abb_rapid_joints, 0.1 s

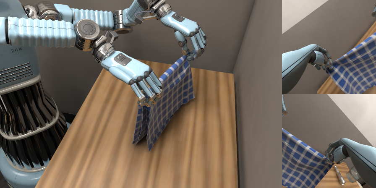R joints 132 11 -95 67 -117 50 -96, 638 309 227, 17 14 -98, 90 39 21, 0, tips 16 75 127, 26 91 127, 7 93 127, -11 90 123, -28 93 106. L joints 15 73 40 106 52 -83 24, 534 547 228, 13 6 -99, -90 -41 -15, 0, tips 18 -76 126, 24 -92 127, 6 -91 127, -11 -90 123, -28 -93 106. Torso joints 234. Camera 1103 -14 752, -62 40 -67, 53 85 2
T_ROB_R: MoveAbsJ [132.1,11.5,-95.1,66.9,-117.3,49.5,-96.2], vmax, fine, tool0;
T_ROB_R: g_MoveTo 0.1;
T_ROB_R: Set_thumb [16.0,75.4,126.9];
T_ROB_R: Set_index [25.6,90.7,126.8];
T_ROB_R: Set_middle [6.8,93.3,126.6];
T_ROB_R: Set_ring [-11.5,90.5,122.5];
T_ROB_R: Set_little [-28.1,93.4,106.2];
T_ROB_L: MoveAbsJ [15.3,72.6,40.1,105.5,51.9,-82.8,24.3], vmax, fine, tool0;
T_ROB_L: g_MoveTo 0.0;
T_ROB_L: Set_thumb [17.6,-76.3,125.6];
T_ROB_L: Set_index [24.2,-92.4,127.2];
T_ROB_L: Set_middle [5.7,-90.9,126.7];
T_ROB_L: Set_ring [-11.0,-90.1,122.6];
T_ROB_L: Set_little [-27.6,-92.8,106.2];
Set_torso [233.7];

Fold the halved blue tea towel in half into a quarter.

T_ROB_R: MoveAbsJ [132.6,11.2,-94.7,66.0,-116.7,49.9,-96.7], vmax, fine, tool0;
T_ROB_R: g_MoveTo 0.0;
T_ROB_R: Set_thumb [18.0,92.4,120.0];
T_ROB_R: Set_index [21.7,80.5,124.0];
T_ROB_R: Set_middle [6.2,88.0,125.2];
T_ROB_R: Set_ring [-11.5,90.1,122.5];
T_ROB_R: Set_little [-27.9,93.8,106.1];
T_ROB_L: MoveAbsJ [16.3,73.3,40.0,103.9,52.9,-82.2,23.2], vmax, fine, tool0;
T_ROB_L: Set_thumb [17.9,-88.0,121.9];
T_ROB_L: Set_index [22.1,-82.9,123.3];
T_ROB_L: Set_middle [5.6,-86.6,125.1];
T_ROB_L: Set_ring [-11.0,-90.9,122.6];
T_ROB_L: Set_little [-27.1,-93.4,106.1];
